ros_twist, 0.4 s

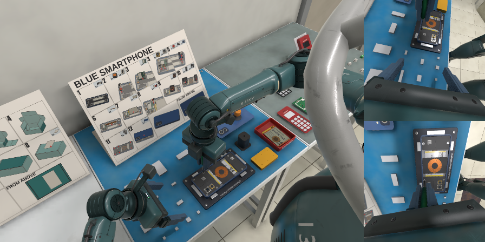R 396 -135 883, 0 0 -100, -100 5 0, 12. L 403 9 867, -16 -62 -76, -97 26 0, 100. Base. Camera 151 191 1525, 46 -48 -75, -77 -64 -7

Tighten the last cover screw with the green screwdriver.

right_twist: {linear: {x: -0.001, y: 0.001, z: 0.001}, angular: {x: -0.01, y: -0.02, z: -2.18}}
right_gripper: {position: 0.000}
left_twist: {linear: {x: 0.000, y: 0.000, z: 0.000}, angular: {x: 0.00, y: 0.00, z: 0.00}}
left_gripper: {position: 0.100}
cmd_vel: {linear: {x: 0.000, y: 0.000}, angular: {z: 0.000}}
